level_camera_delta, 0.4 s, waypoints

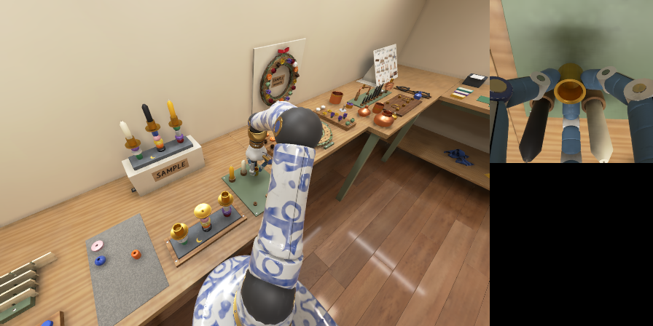R 48 627 611, 0 100 1, -99 0 -16, 21, tips 0 -20 145, 15 9 145, -16 9 146. Base. Camera 683, 0 69 72, 100 0 0

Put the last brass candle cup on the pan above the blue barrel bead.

R481431473499490500498t500529483i466480472m535480471 B500500500
